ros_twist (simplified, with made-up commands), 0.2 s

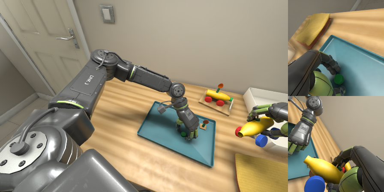R 501 -120 993, 14 23 -96, 48 84 27, 34, tips 15 21 124, 24 71 125, 6 70 125, -10 42 56, -22 41 51. L 432 79 823, 0 0 -100, 18 98 0, 34, tips 15 -22 124, 23 -71 126, 6 -72 125, -10 -41 66, -21 -39 60. Base. Camera 88 49 1348, 57 44 -69, 61 -79 0

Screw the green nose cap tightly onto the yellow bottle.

right_twist: {linear: {x: -0.010, y: -0.009, z: 0.004}, angular: {x: 0.12, y: 0.21, z: -0.09}}
right_gripper: {position: 0.020}
right_thumb: {thumb_x: 0.000, thumb_y: 0.000, thumb_z: 0.000}
right_index: {index_x: 0.000, index_y: 0.000, index_z: 0.000}
right_middle: {middle_x: 0.000, middle_y: 0.000, middle_z: 0.000}
right_ring: {ring_x: 0.000, ring_y: 0.000, ring_z: 0.000}
right_little: {little_x: 0.000, little_y: 0.000, little_z: 0.000}
left_twist: {linear: {x: 0.001, y: 0.002, z: -0.006}, angular: {x: 0.00, y: 0.00, z: 0.00}}
left_gripper: {position: 0.027}
left_thumb: {thumb_x: 0.000, thumb_y: -0.026, thumb_z: 0.000}
left_index: {index_x: -0.002, index_y: 0.031, index_z: 0.000}
left_middle: {middle_x: 0.000, middle_y: 0.026, middle_z: 0.000}
left_ring: {ring_x: 0.000, ring_y: 0.000, ring_z: 0.000}
left_little: {little_x: 0.000, little_y: 0.000, little_z: 0.000}
cmd_vel: {linear: {x: 0.000, y: 0.000}, angular: {z: 0.00}}
